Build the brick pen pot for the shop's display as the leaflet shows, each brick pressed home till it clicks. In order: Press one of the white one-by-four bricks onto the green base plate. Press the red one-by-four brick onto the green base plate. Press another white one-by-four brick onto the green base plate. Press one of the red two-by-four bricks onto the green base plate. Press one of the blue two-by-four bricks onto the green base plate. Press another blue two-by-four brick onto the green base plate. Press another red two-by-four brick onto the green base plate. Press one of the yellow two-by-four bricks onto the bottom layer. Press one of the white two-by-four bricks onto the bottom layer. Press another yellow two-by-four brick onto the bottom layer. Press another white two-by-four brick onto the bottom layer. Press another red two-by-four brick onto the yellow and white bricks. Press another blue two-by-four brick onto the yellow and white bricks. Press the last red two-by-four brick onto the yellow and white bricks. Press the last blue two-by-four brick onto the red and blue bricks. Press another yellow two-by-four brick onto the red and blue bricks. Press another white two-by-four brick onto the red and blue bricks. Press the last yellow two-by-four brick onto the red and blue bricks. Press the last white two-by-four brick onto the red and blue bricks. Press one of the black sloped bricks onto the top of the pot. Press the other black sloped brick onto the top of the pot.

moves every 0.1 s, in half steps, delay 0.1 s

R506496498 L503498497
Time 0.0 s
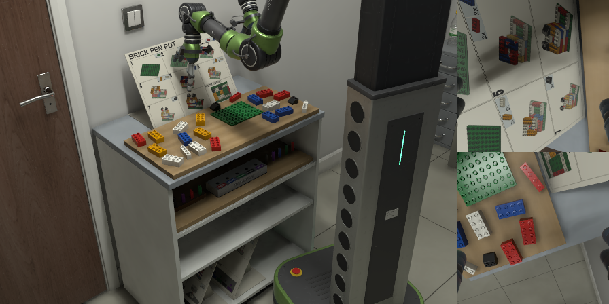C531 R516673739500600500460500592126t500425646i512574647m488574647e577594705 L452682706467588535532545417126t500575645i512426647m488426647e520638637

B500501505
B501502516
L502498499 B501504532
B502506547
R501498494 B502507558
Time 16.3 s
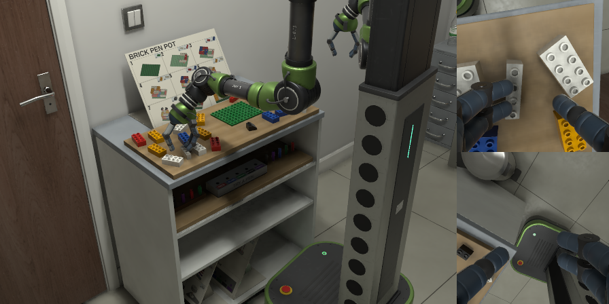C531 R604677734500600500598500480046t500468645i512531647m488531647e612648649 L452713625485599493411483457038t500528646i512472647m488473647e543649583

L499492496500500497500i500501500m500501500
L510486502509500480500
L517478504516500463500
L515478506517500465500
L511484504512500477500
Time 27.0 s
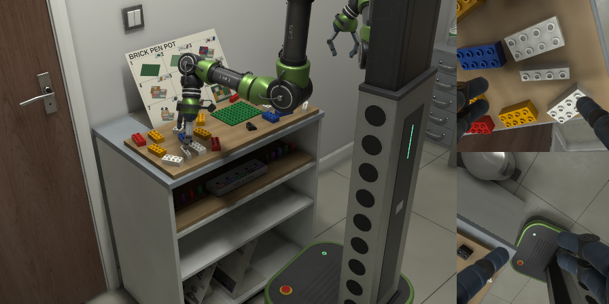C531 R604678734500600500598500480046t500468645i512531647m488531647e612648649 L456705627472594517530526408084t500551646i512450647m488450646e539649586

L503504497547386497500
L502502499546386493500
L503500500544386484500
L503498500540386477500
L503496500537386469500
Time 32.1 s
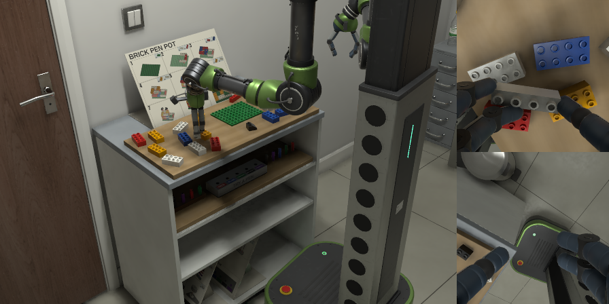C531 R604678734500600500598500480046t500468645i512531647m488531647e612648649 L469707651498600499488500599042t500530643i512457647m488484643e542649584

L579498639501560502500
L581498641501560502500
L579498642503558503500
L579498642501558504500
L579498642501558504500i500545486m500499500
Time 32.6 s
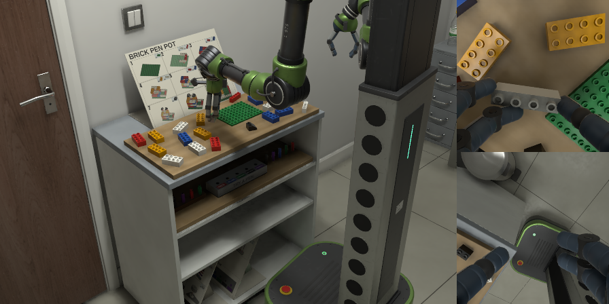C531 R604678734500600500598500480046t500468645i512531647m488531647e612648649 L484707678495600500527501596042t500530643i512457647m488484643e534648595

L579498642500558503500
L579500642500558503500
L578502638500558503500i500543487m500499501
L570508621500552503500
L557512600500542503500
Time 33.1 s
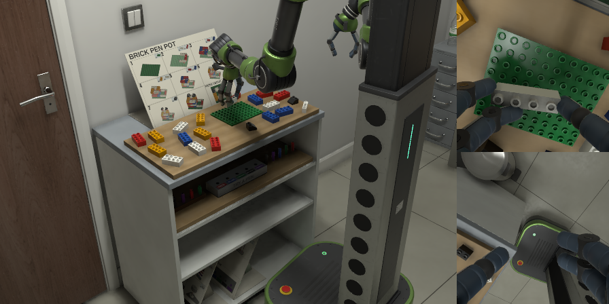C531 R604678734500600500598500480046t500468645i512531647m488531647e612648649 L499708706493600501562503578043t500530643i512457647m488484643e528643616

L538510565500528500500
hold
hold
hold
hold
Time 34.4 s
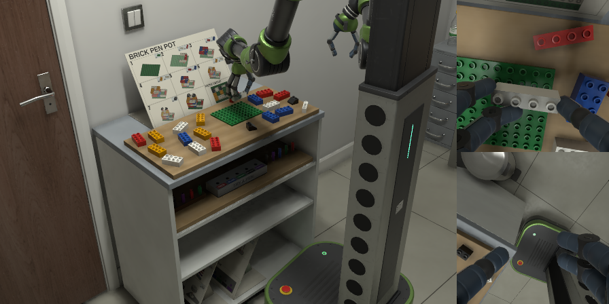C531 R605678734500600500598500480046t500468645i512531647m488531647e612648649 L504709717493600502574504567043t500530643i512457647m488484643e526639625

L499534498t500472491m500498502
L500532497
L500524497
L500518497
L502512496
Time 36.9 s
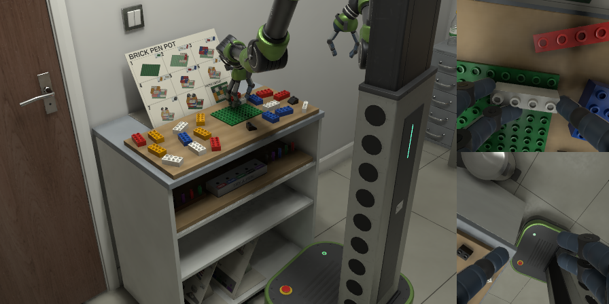C531 R605678734500600500598500480046t500468645i512531647m488531647e612648649 L504716717494600499573505568043t500530644i512456647m488483644e525637628

hold
L500498497
L500494497
hold
L502498499
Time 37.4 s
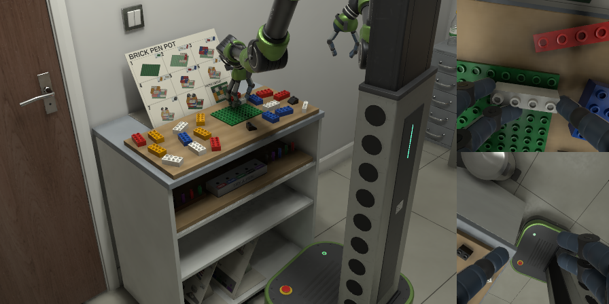C531 R604678734500600500598500480046t500468645i512531647m488531647e612648649 L504716717494600499573505568043t500530644i512456647m488483645e525637628

L500502497
L502506496t500473491i500543486m500498501
hold
L500504497
Li500545485
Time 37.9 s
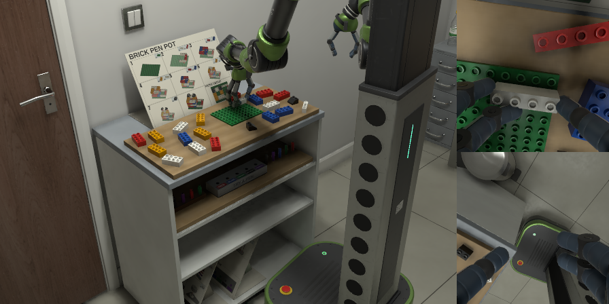C531 R605678734500600500598500480046t500468645i512531647m488531647e612648649 L504716717494600499573505568043t500529644i512456646m488483645e525637628

L500504497
hold
Li500543486
hold
L502508496
L503514495498498501500i500544485
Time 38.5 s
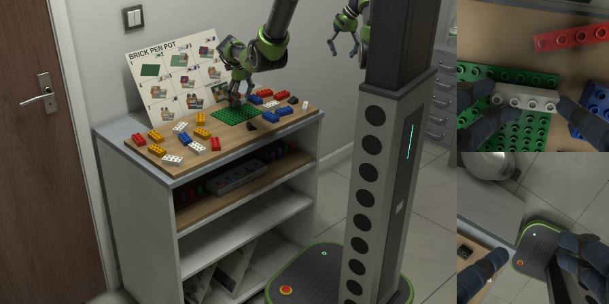C531 R605678734500600500598500480046t500468645i512531647m488531647e612648649 L504716717494600499573505568043t500529644i512456646m488483645e525637628

L503520495
L505524493497500503500t500474492i500544487
L504526492t500475492i500543487
L504528492t500473490i500539493m500512495
hold
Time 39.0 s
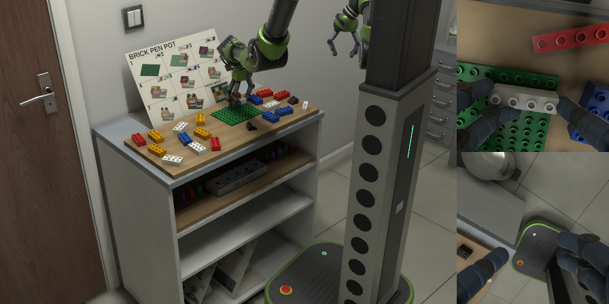C531 R605677734500600500598500480046t500468645i512531647m488531647e612647649 L504717718493600499573506568043t500528643i512455646m488482644e525636629

L502522493
L501518492
hold
hold
L499510493t500487496i500521498m500504498
L499502493t500499500i500500501m500499500
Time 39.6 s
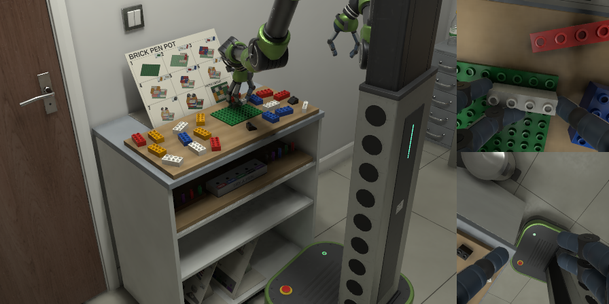C531 R605678734500600500598500480046t500468645i512531647m488531647e612648649 L505718718492600499573507568040t500527643i512454646m488486643e525637629

L496496493500500497500t500501500i500499500m500498500
L496492493t500502500i500498500m500497500
L494488492t500503500i500497500m500495501
L496484493502500499500t500510501i500493500m500485502
L496476493t500519502i500485500m500468503
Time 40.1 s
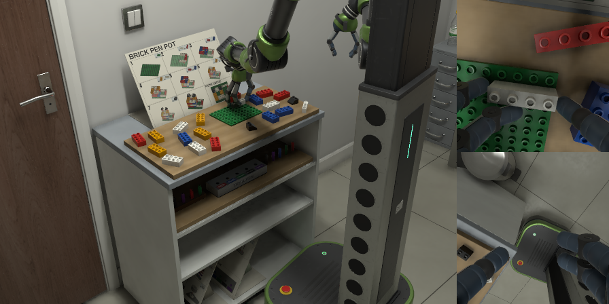C531 R604678734500600500598500480046t500468645i512531647m488531647e612648649 L504717717493600499573506568051t500533643i512449646m488480644e525637627

L498466494t500517502i500490500m500471503
L497454497i500497500
L497448497t500505501i500504500
L499458498i500506500m500497500
Li500507500m500498500
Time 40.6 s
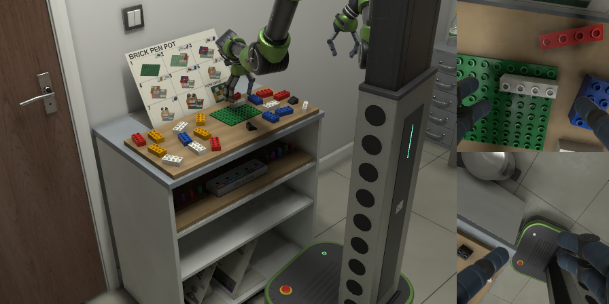C531 R605678734500600500598500480046t500468645i512531647m488531647e612648649 L504709717493600499573505568085t500550645i512443646m488452647e526639625

L502490496i500507500
Li500506500
hold
hold
L498496501499522498500t500496500i500504500m500504500
L498494504499548498500t500488500i500512500m500512500
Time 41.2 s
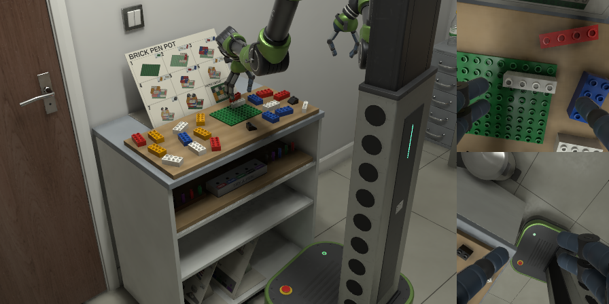C531 R605678734500600500598500480046t500468645i512531647m488531647e612648649 L504708716493600499573506568082t500550646i512450646m488451647e525638625

L496492508499578498500i500512500m500512500
L496492511500600500500t500488500i500512500m500512500
L497494513500614500500t500488500i500512500m500512500
L497494513500620500500t500489500i500512500m500511500
L499494511498622501500t500491498i500507499m500507499
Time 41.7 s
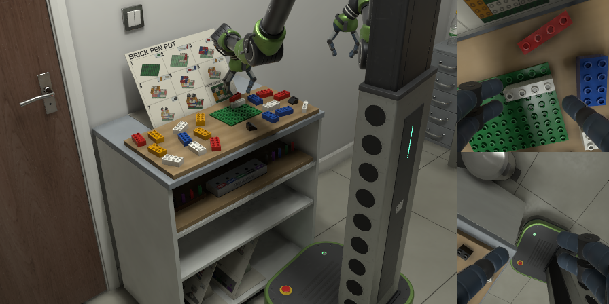C531 R604678734500600500598500480046t500468645i512531647m488531647e612648649 L503707718493600502598506517049t500533646i512467647m488467647e520630637

L499494511500624503500t500497500i500502500m500503500
L499494508501624504500t500493498i500505499m500505499
L499492508499624506500t500484495i500512497m500512497
L499492506501624507500t500498500i500502500m500502500
L500492503499624508500t500505502i500498501m500497501
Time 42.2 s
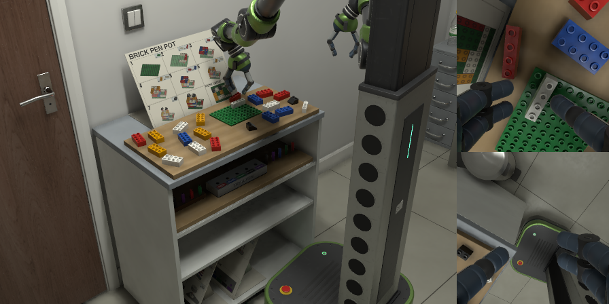C531 R605678734500600500598500480046t500468645i512531647m488531647e612648649 L502707721494600508578510438023t500519643i512478645m488478645e518615653

L501492502498624510500t500510503m500494502
L500492503498624510500
L499492506496624511500
L498494510496624511500
R500498497 L496494514493624511500
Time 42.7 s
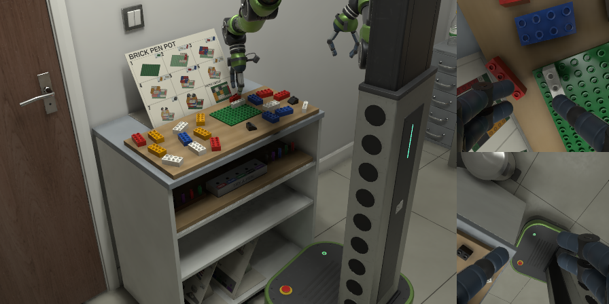C531 R605678734500600500598500480046t500468645i512531647m488531647e612648649 L501706723496599512505512401037t500528645i512474646m488474647e523608660

L494496515491622510500
L495494519491622510500
L495496519489622509500
L494496518489624506500
L494494518491624505500
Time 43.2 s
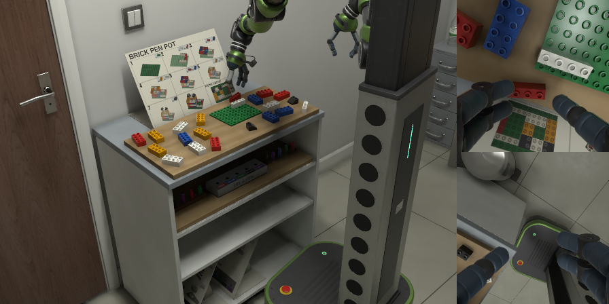C531 R605678734500600500598500480046t500468645i512531647m488531647e612648649 L501706728499600508429505429037t500528645i512474646m488474647e528613658

L493496516493624504500
L494496515493624504500
L494496515494624502500
L494496515494620499500
L495496512497608500500
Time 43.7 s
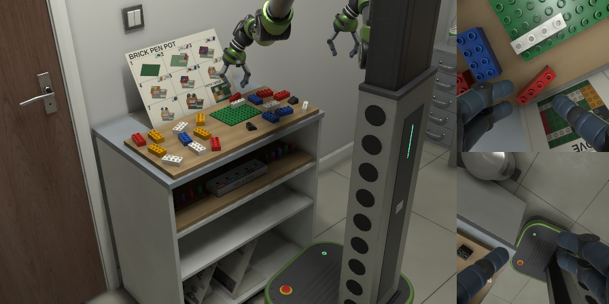C531 R605678734500600500598500480046t500468645i512531647m488531647e612648649 L500705731502600501400502506037t500528645i512474646m488474647e530624647

L494496508499590498500
L495496504500560500500
hold
hold
hold
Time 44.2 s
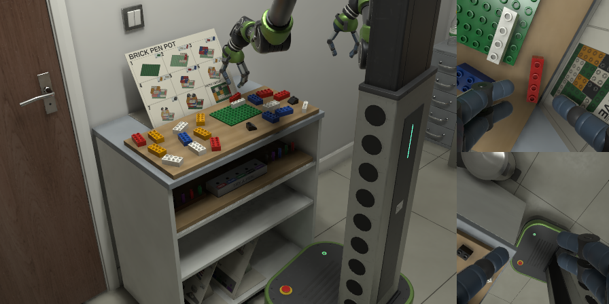C531 R605678734500600500598500480046t500468645i512531647m488531647e612648649 L499705733503600498414503551037t500528645i512474646m488474647e529628643

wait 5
L502498496
hold
hold
hold
L500532497500502500500t500496500i500504500m500504500
L500562497m500505500
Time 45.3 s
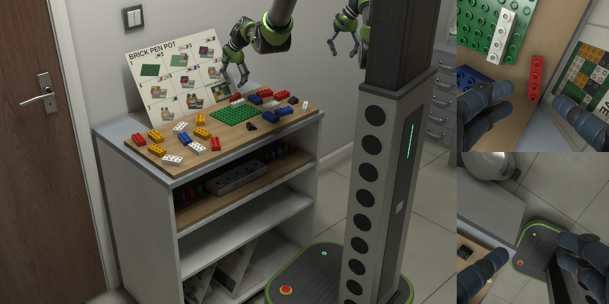C531 R605678734500600500598500480046t500468645i512531647m488531647e612648649 L499705733503600498415503552037t500528645i512474646m488474647e530628642

L500580497t500496500i500504500m500505500
L500572497t500496500i500504500m500505500
L500548497t500496500i500504500m500505500
Lt500496500i500504500m500505500
Lt500496500i500504500m500505500
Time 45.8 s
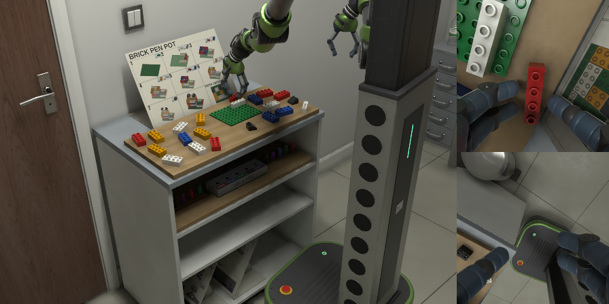C531 R605678734500600500598500480046t500468645i512531647m488531647e612648649 L499718733503600498415504553024t500521645i512480646m488481647e528622649

Lt500496500i500504500m500505500
Lt500496500i500504500m500505500
L500494497t500496500i500504500m500505500
L500474497t500496500i500504500m500505500
L500456497t500501500i500504500m500500499
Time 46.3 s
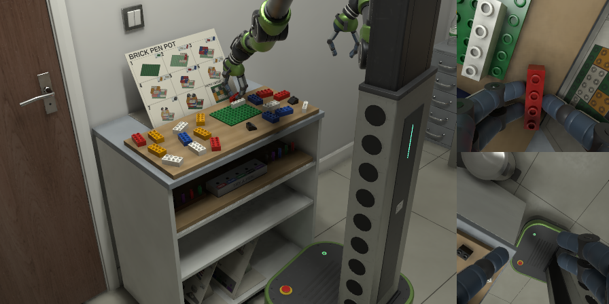C531 R605678734500600500598500480046t500468645i512531647m488531647e612648649 L499718733503600498415503553013t500516646i512485646m488487647e528622649

L500458497t500494498i500504499m500506498
L501472494t500482491i500513494m500515493
Lt500470484i500520490m500523489
Lt500469481i500523488m500525487
Lt500471483m500526487
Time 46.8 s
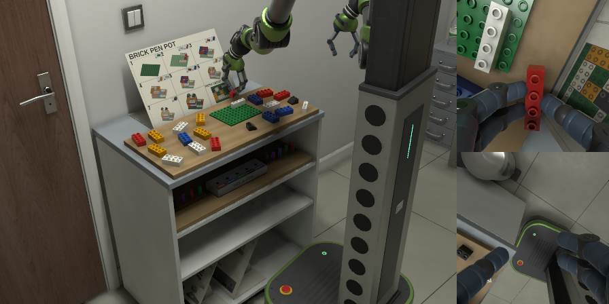C531 R605678734500600500598500480046t500468645i512531647m488531647e612648649 L499712733503600498415503553009t500514644i512487646m488488646e529626645

hold
L502494496500498500500
L508482488502484499500
L515470474500464497500
L526468460500438497500
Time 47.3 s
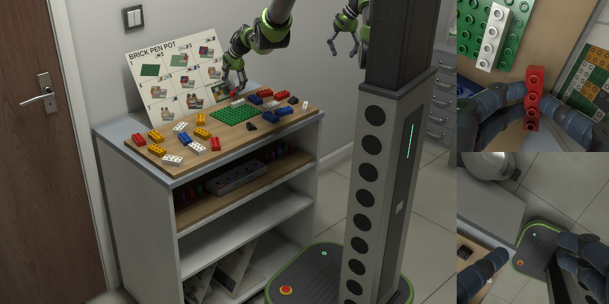C531 R605678734500600500598500480046t500468645i512531647m488531647e612648649 L499711732503600498413504550009t500513644i512487646m488488646e530628643

L535474445499414496500
L540484438499398496500
L540492433499390496500
L542498431496388495500
L542502431495390494500
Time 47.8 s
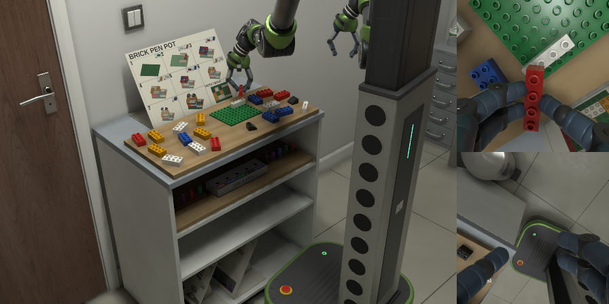C531 R605678734500600500598500480046t500468645i512531647m488531647e612648649 L506707722507600502401507492009t500513644i512487646m488488646e533632639

L537506438495400494500
L532510448495416494500
L522510464496444495500
hold
Lt500473484i500524487m500526486
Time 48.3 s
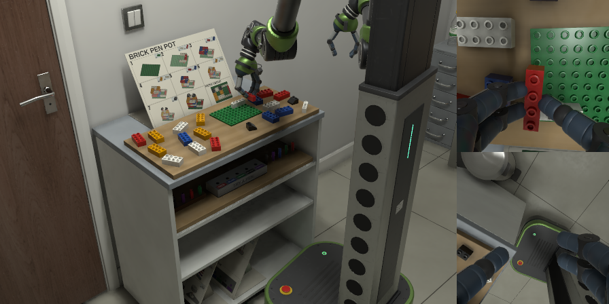C531 R605678734500600500598500480046t500468645i512531647m488531647e612648649 L513709712509600504421509439009t500513644i512487646m488488646e534633637

hold
hold
hold
L499512498
L499528498502498499500
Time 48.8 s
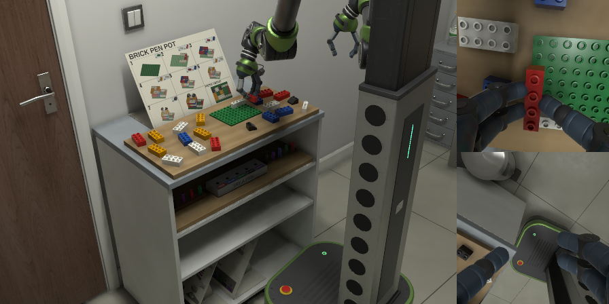C531 R605678734500600500598500480046t500468645i512531647m488531647e612648649 L513709712509600504423509436009t500514644i512487646m488488646e534633638

L497534500
L497532500
L497524500
L499518498
hold
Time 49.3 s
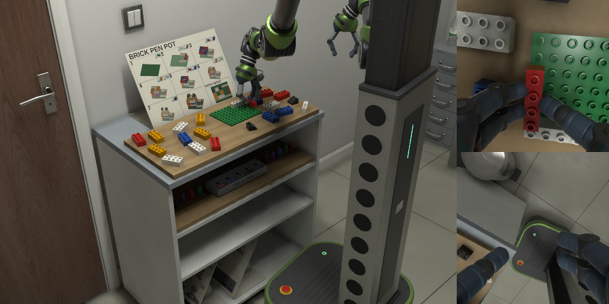C531 R605678734500600500598500480046t500468645i512531647m488531647e612648649 L513715712510599504424510436009t500514644i512487646m488488646e533631640

hold
L500502497
hold
hold
Lt500473485
hold
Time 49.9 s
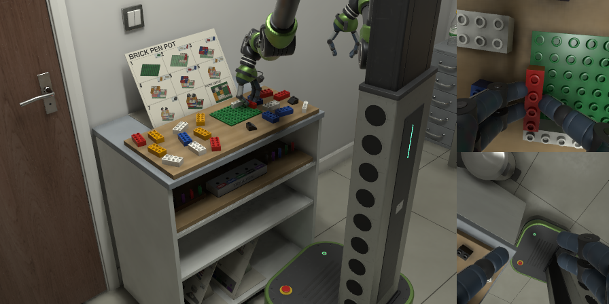C531 R605678734500600500598500480046t500468645i512531647m488531647e612648649 L513716712509599505424510436009t500514644i512487646m488488646e533630640

hold
L499506496
L499510496502500499500
L499516493502500496500
L499518493
L499520493
L499520493500500497500
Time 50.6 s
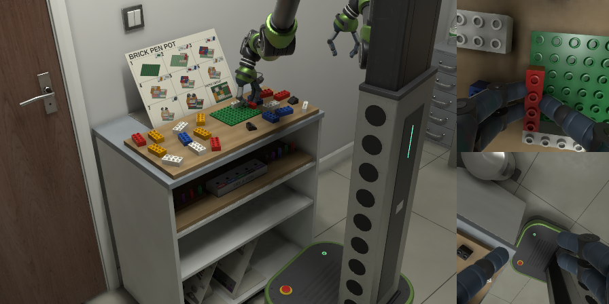C531 R605678734500600500598500480046t500468645i512531647m488531647e612647649 L513717712511599505424512436009t500513643i512487646m488488646e533630640

hold
Lt500472484i500523489m500526487
hold
hold
L501510494498500501500t500486494i500513496m500514495
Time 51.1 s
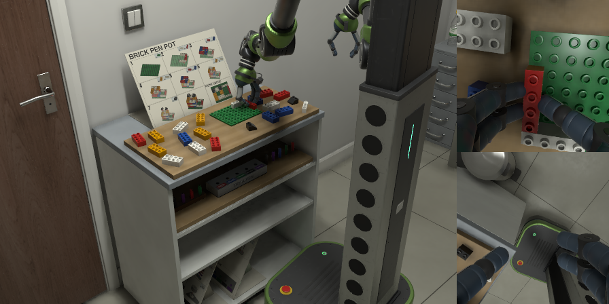C531 R605678734500600500598500480046t500468645i512531647m488531647e612648649 L512717712512599506424513436008t500512643i512486645m488487646e532630640

L502502496t500501500i500501500m500501500
L503498497497500503500t500502500i500499500m500499500
L502494499498500504500t500503500i500498500m500498500
L502492499498500504500t500503500i500497499m500497499
L503486497t500509501i500492500m500490500
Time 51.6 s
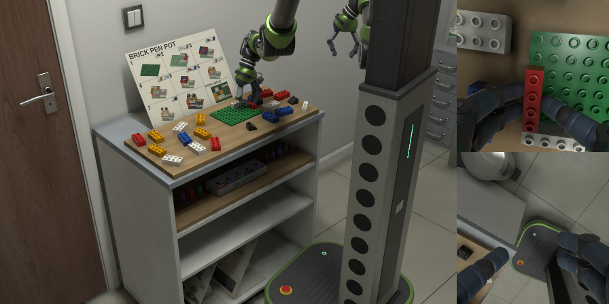C531 R604678734500600500598500480046t500468645i512531647m488531647e612648649 L513717712510599505424511436015t500516643i512484646m488484646e533631640

L505470496500502503500t500513502i500490500m500489500
L515456493500506503500t500509502i500492501
L548448492500524503500
L586448488501544504500t500501501
L619460484501560504500i500499500
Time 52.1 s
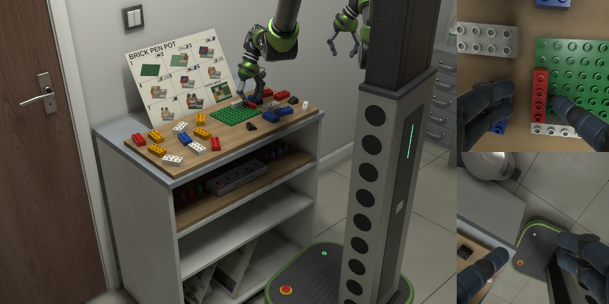C531 R605678734500600500598500480046t500468645i512531647m488531647e612648649 L518710712508600504418509444036t500527645i512475646m488474646e537634635

L638470481502570506500i500499500
L647482479502574506500
L648488481499574506500
L648490481499574506500
L645492481498574504500
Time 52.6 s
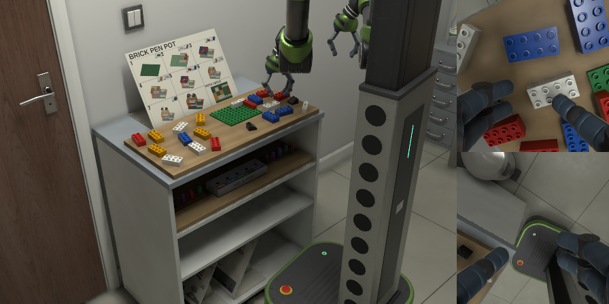C531 R605678734500600500598500480046t500468645i512531647m488531647e612648649 L546705709505600501401505489036t500527646i512474646m488474646e548640625

L631492482500566503500
L608494483500556503500
L571494488500536500500
L538496492
L515498496
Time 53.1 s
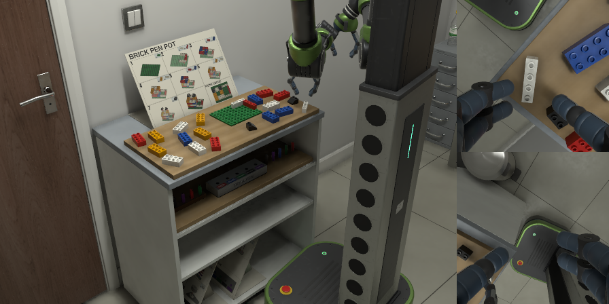C531 R605678734500600500598500480046t500468645i512531647m488531647e612648649 L566704707503600499403503523036t500527646i512474646m488474646e554641621

hold
hold
hold
L500534497t500496500i500504500m500504500
L500564500t500495500i500505500
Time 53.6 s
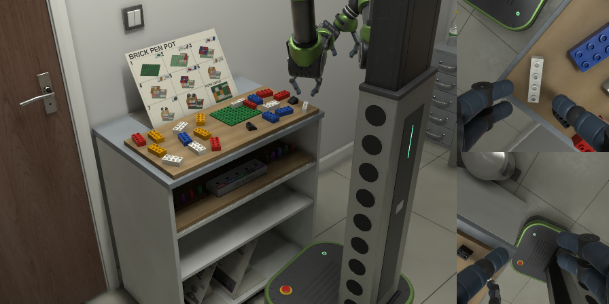C531 R605678734500600500598500480046t500468645i512531647m488531647e612648649 L566705706504600499403504524035t500527646i512474646m488474646e554641621

L500582500t500495500m500504500
L500572500t500495500i500505500m500504500
L500548497t500495500i500505500m500504500
L499526496t500495500m500504500
Lt500495500i500505500m500504500
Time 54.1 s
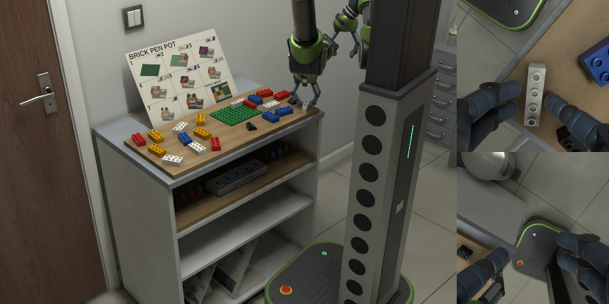C531 R605678734500600500598500480046t500468645i512531647m488531647e612648649 L566718707504600498403504524021t500519646i512482646m488480646e555640624

Lt500495500i500505500m500504500
Lt500495500m500504500
L500496497t500495500i500505500m500504500
L500476497t500500499i500499500m500504500
L500456497t500493497i500505498m500504499
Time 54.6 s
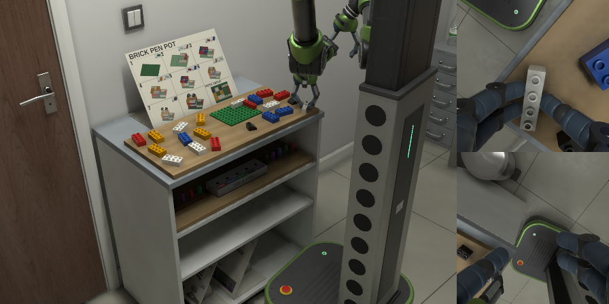C531 R605678734500600500598500480046t500468645i512531647m488531647e612648649 L566718707504600499403504524013t500514646i512485647m488484647e555640624

L502458499t500481490i500515493m500513494
L500472497t500470483i500524489m500521490
Lt500469481i500526487m500524488
Lt500471483
hold
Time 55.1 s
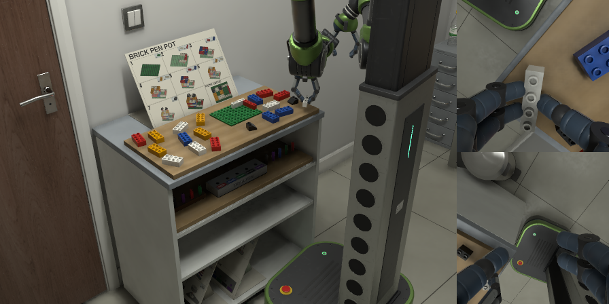C531 R605678734500600500598500480046t500468645i512531647m488531647e612648649 L566712707504600499403504524009t500512644i512486646m488485646e554640622

hold
hold
hold
L500498500
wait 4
L476484494500508500500
L450470493500516500500
